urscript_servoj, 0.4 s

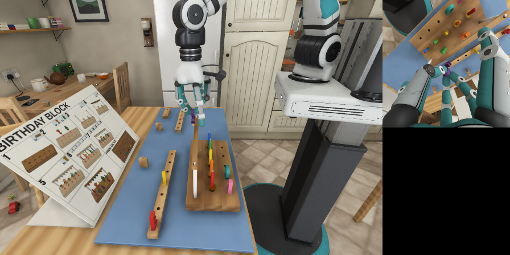R joints -39 20 105 1 55 27, 453 327 235, -2 0 -100, 98 21 -2, 9, tips 0 -11 147, 93 -30 143, 8 11 146, -7 10 147, -92 -30 144. Torso joints 766. Base. Camera 311 825 473, 25 -83 -51, -96 -27 -2
servoj([-0.6868, 0.3577, 1.8308, 0.0144, 0.9640, 0.4631])
rq_move(241)
set_thumb([0.000, -0.011, 0.147])
set_index([0.093, -0.030, 0.143])
set_middle([0.008, 0.011, 0.146])
set_ring([-0.007, 0.010, 0.147])
set_little([-0.092, -0.030, 0.144])
set_torso([0.766])
set_base([0.000, 0.000, 0.0000])

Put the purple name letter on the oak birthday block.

servoj([-0.8411, 0.2952, 2.0678, 0.0018, 0.7836, 0.6110])
rq_move(255)
set_thumb([0.000, -0.005, 0.143])
set_index([0.091, -0.030, 0.144])
set_middle([0.005, 0.007, 0.144])
set_ring([-0.004, 0.005, 0.144])
set_base([0.000, 0.000, -0.0001])
